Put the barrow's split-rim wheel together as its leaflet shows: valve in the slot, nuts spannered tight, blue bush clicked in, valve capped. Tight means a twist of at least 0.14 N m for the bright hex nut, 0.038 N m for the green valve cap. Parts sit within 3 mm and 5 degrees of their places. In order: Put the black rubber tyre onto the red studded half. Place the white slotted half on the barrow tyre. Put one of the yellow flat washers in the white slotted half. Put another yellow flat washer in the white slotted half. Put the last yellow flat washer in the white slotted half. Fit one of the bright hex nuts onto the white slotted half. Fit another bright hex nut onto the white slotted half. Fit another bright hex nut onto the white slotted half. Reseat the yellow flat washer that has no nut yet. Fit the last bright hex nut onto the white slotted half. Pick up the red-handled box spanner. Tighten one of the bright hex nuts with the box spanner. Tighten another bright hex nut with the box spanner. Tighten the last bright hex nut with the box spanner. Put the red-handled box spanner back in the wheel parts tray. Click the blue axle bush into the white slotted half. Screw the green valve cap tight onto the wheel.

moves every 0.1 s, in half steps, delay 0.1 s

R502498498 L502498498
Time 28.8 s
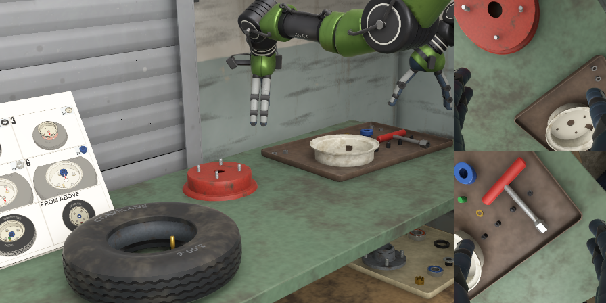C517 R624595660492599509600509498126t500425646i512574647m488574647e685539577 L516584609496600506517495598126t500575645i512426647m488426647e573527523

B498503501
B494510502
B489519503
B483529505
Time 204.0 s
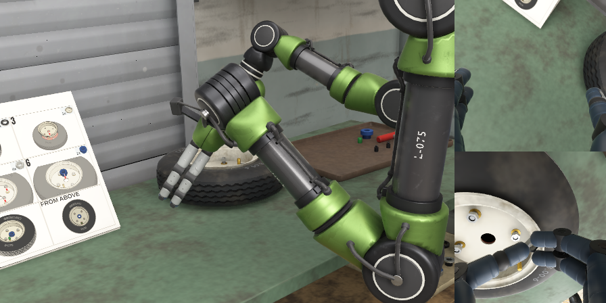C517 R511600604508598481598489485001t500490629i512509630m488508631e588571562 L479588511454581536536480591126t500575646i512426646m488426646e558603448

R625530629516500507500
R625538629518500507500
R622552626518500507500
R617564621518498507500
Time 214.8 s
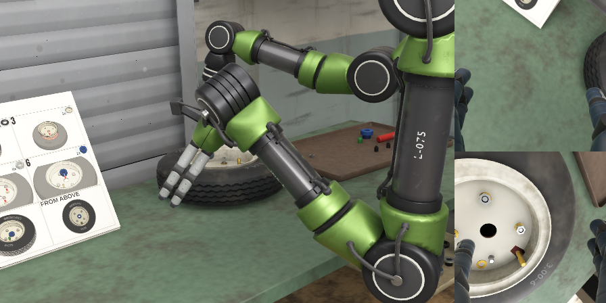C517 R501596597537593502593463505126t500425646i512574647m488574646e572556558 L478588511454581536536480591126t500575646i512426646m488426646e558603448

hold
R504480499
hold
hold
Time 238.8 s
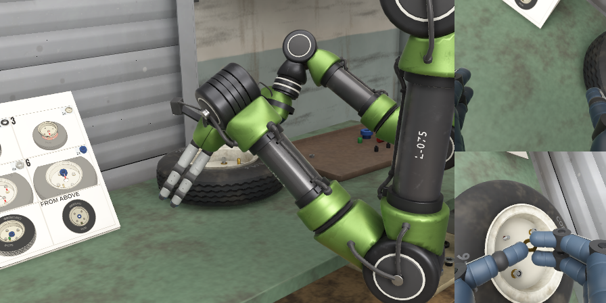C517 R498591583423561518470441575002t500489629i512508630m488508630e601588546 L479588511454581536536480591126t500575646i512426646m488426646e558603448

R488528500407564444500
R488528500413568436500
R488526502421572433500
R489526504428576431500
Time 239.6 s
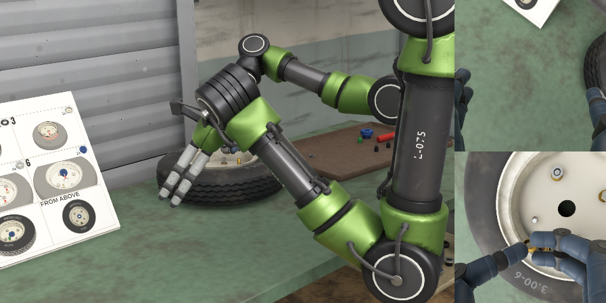C517 R494602584480597486541521589002t500489629i512508630m488508630e584568560 L478588511454581536536480591126t500575646i512426646m488426646e558603448

R494536501477576480500
R498524500
R502514498495522497500
hold
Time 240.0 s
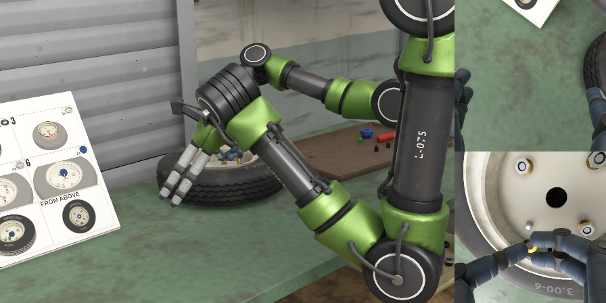C517 R493606585485597480574524563001t500489629i512508630m488507629e585570559 L479588511454581536536480591126t500575646i512426646m488426646e558603448

hold
hold
R492524491
R484536491
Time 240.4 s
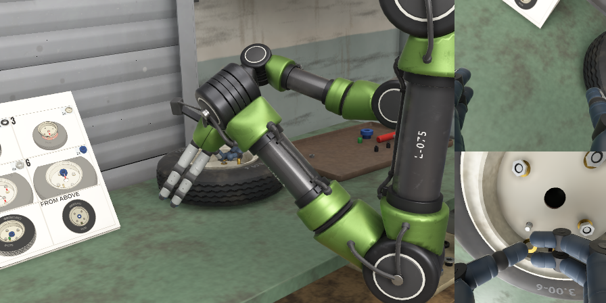C517 R493607585485597480575524561001t500489629i512508630m488507628e586570559 L479588512454581536536480591126t500575646i512426646m488426646e558603448

R484540491
R491530496
R498520498
R500512502
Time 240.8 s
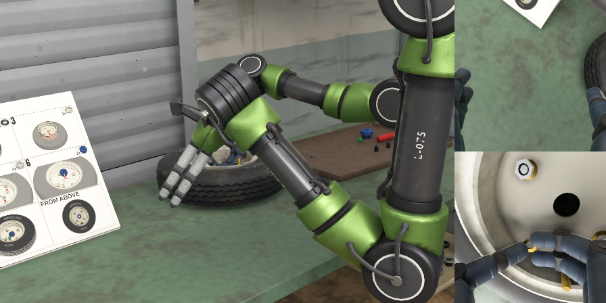C517 R490612584485597480575524562002t500489629i512508630m488508630e584570559 L478588511454581536536480591126t500575646i512426646m488426646e558603448

R502508500t500501500
R502506498
R503504495
R505504495
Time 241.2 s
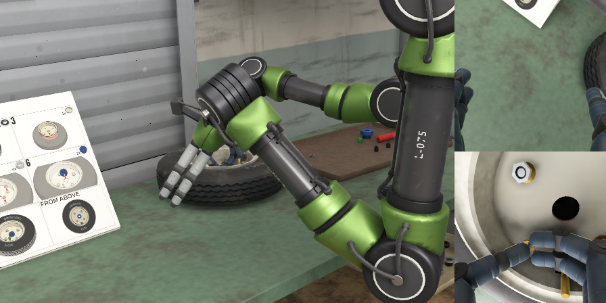C517 R490613584484597480575525561000t500491628i512508630m488508630e584570559 L479588511454581536536480591126t500575646i512426646m488426646e558603448

R505504497
hold
R504506497
hold
R502506498
hold
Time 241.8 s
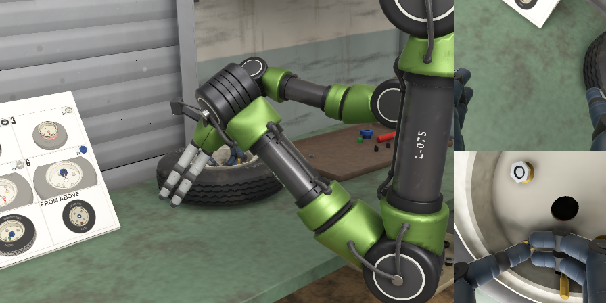C517 R490614584484597480575525561000t500492628i512508630m488508630e585570559 L479588511454581536536480591126t500575646i512426646m488426646e558603448

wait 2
R501500496
R501496496
R501490496
R501484496
R503478495
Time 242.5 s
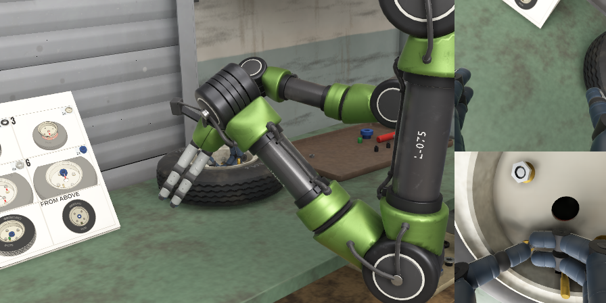C517 R490613584484597480575525561000t500492628i512508630m488508630e585570559 L478588511454581536536480591126t500575646i512426646m488426646e558603448

R505476497i500499500
R513476495
R521478494
R521484494m500499500
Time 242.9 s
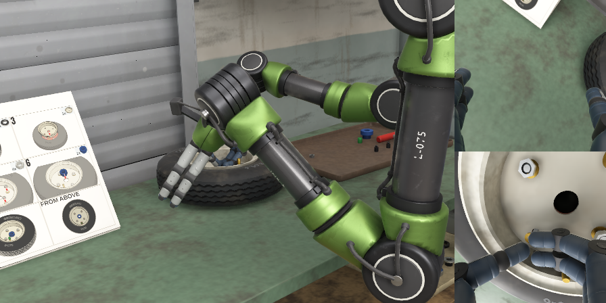C517 R490610583484597481575524562000t500491629i512507630m488508630e585570559 L478588511454581536536480591126t500575646i512426646m488426646e558603448

hold
hold
hold
R507494496
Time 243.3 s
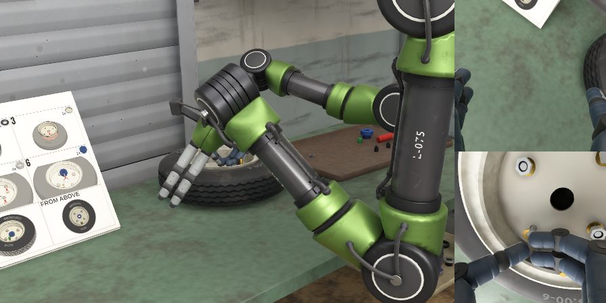C517 R492609583484597481575524562000t500491629i512507630m488507630e586572558 L478588511454581536536480591126t500575646i512426646m488426646e558603448

hold
hold
R501498504
R498500509
R493494514
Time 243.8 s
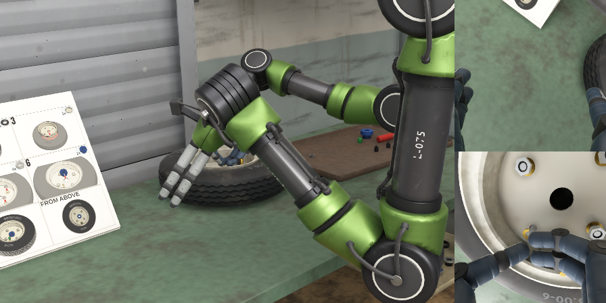C517 R492609583484597480575524562000t500491629i512507630m488507630e586572558 L478588511454581536536480591126t500575646i512426646m488426646e558603448

R491484514
R493466514
R494448511
R500432512
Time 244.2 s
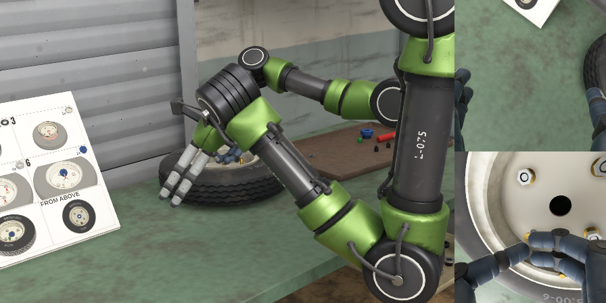C517 R491607585485597481575524562000t500491629i512507630m488507630e585569560 L479588511454581536536480591126t500575646i512426646m488426646e558603448

R508426511502504498500
R515436515509520484500
R520450518518538470500
R523464520526552456500
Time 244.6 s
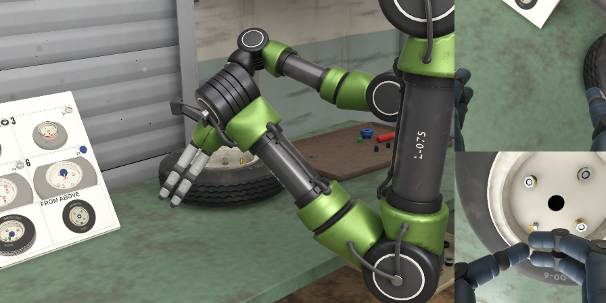C517 R491597587486597482577522560000t500491629i512507630m488507630e583567561 L479588511454581536536480591126t500575646i512426646m488426646e558603448

R523470522531560451500
R523472522532562448500
R523472522531560451500
R518480517523544465500
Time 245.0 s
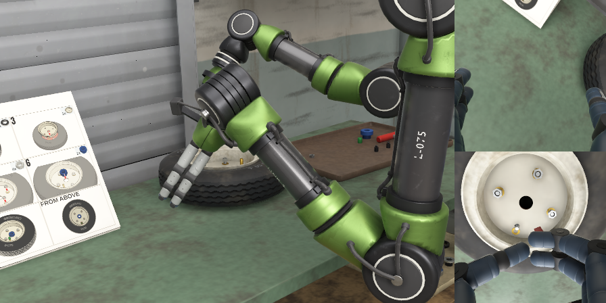C517 R495592591508600498593493535000t500491629i512507630m488507630e578563558 L478588511454581536536480591126t500575646i512426646m488426646e558603448

R512486510514526479500
hold
hold
hold
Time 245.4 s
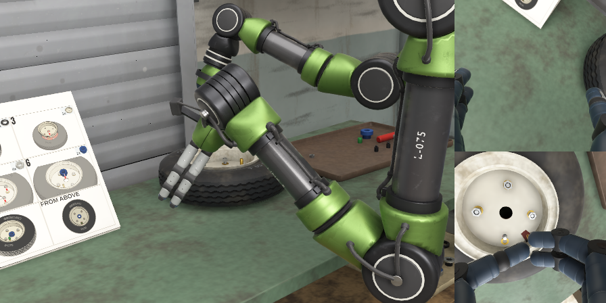C517 R497589593524597504596476515000t500491629i512507630m488507630e574559556 L478588511454581536536480591126t500575646i512426646m488426646e558603448

hold
Rt500498503i500502503m500502503
Rt500486512i500516513m500516512
Rt500460519i500541519m500541519
Rt500443515i500555515m500553516
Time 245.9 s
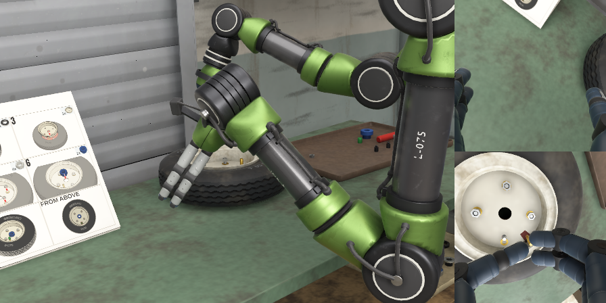C517 R497589594525597504596475515005t500488632i512510634m488510634e574559556 L478588511454581536536480591126t500575646i512426646m488426646e558603448

Rt500449506i500551506m500551506
Ri500533498m500533498
Rt500487497i500517496m500518496
Rt500494499i500507498
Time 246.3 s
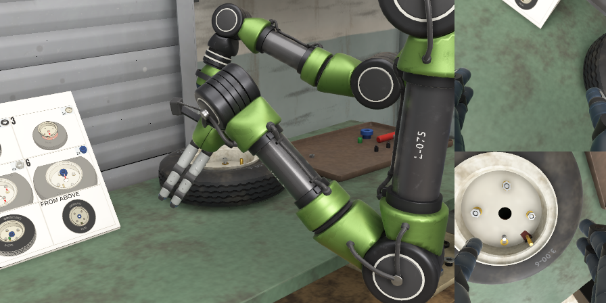C517 R497589594525597504596475515119t500431647i512567649m488567649e574559556 L478588511454581536536480591126t500575646i512426646m488426646e558603448

Rt500497499i500503499m500503499
R514500487499500494500
R533502464498502482500
R548520445496504472500
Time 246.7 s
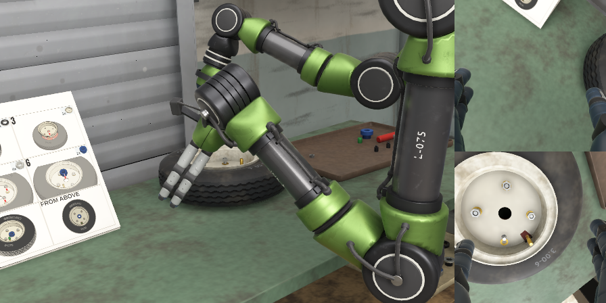C517 R498589593525597504596475515126t500425646i512574647m488574647e574559556 L478588511454581536536480591126t500575646i512426646m488426646e558603448

R553546440495506466500
R545564452496506472500
R528568470
R516558487498502490500
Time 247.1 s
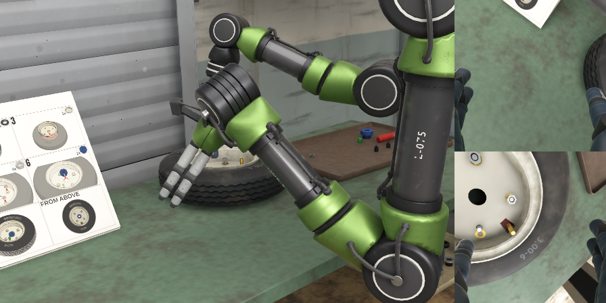C517 R505595585540592502591461513126t500425645i512574647m488574647e574562552 L478588511454581536536480591126t500575646i512426646m488426646e558603448

R507544496499500496500
R502528500
R496514501
R492504500
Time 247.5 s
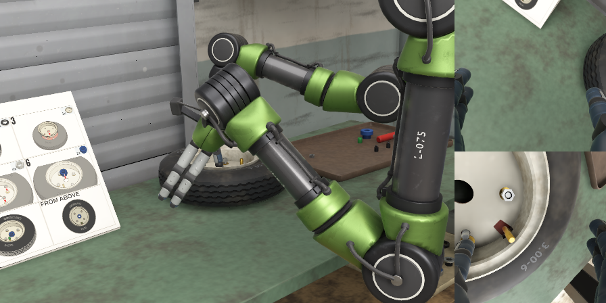C517 R507603583544590501589457513126t500425645i512574647m488574647e575564551 L478588511454581536536480591126t500575646i512426646m488426646e558603448

R490502502
R489500504
R491500506t500499500
R491500508
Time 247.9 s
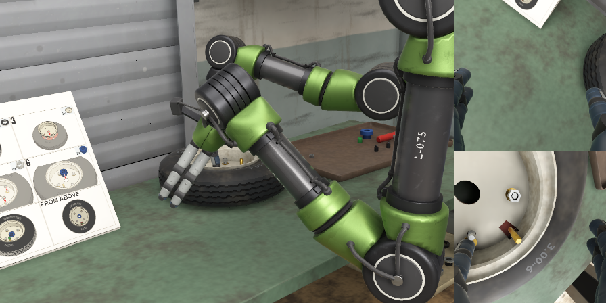C517 R505604583543590501589457513126t500426646i512574647m488574647e574563551 L478588511454581536536480591126t500575646i512426646m488426646e558603448

R492500510
R494500511
R497500513t500498499
R501500514
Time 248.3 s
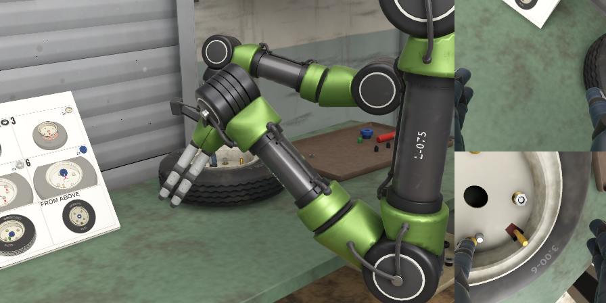C517 R503604585543590501589457513126t500426646i512574647m488574647e573560552 L478588511454581536536480591126t500575646i512426646m488426646e558603448

R503500516
R503500514
R504500507
hold
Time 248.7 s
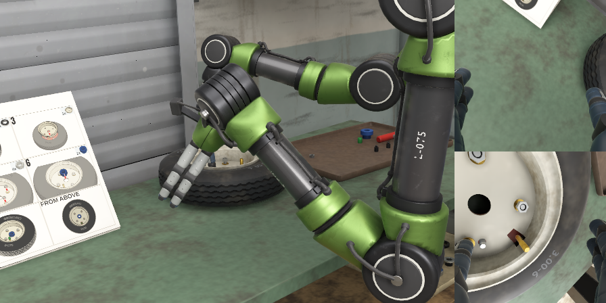C517 R503604587543590501589457513126t500424645i512574647m488574647e572559553 L478588511454581536536480591126t500575646i512426646m488426646e558603448

hold
hold
R505500503t500501500
R508500509
R511500512
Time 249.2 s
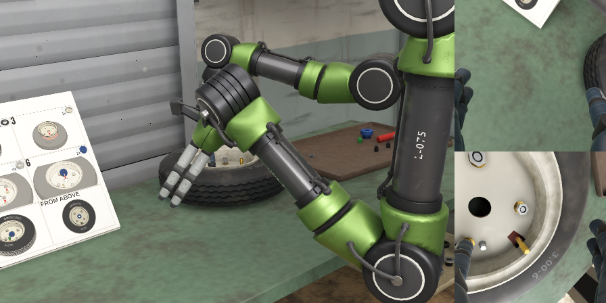C517 R503604588543590501589457513126t500424645i512574647m488574647e572559553 L478588511454581536536480591126t500575646i512426646m488426646e558603448

R511500514t500501501
R513500512
R515500511
R519500510
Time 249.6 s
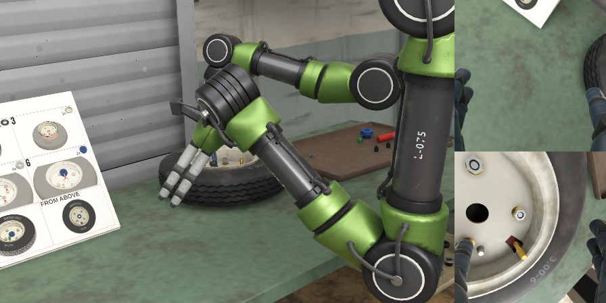C517 R504604589543590501589457513126t500424645i512574647m488574647e573559554 L478588511454581536536480591126t500575646i512426646m488426646e558603448

R519500510
Rt500502501
R509496504
R507488503
